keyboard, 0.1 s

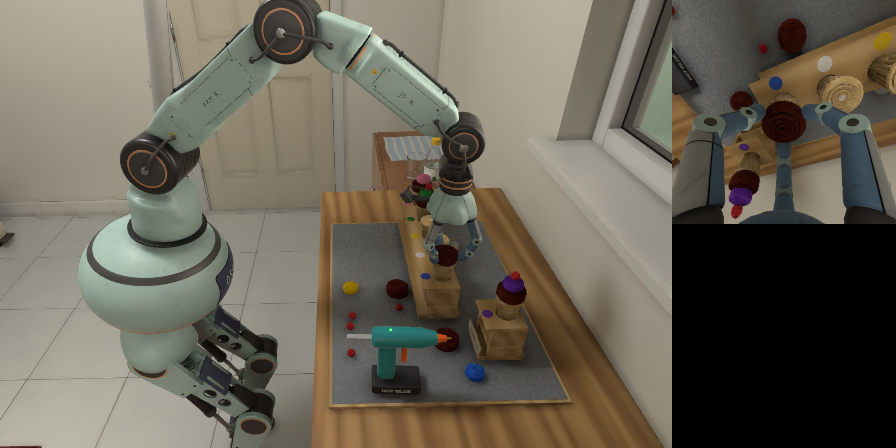R 211 572 743, -1 100 0, 78 1 63, 48, tips 0 -32 146, 27 15 146, -29 17 146. Base. Camera 1487, -2 56 83, 100 3 0

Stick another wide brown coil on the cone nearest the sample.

> f1 x14 thumb 0 -6 1 index 6 3 3 middle -7 4 2
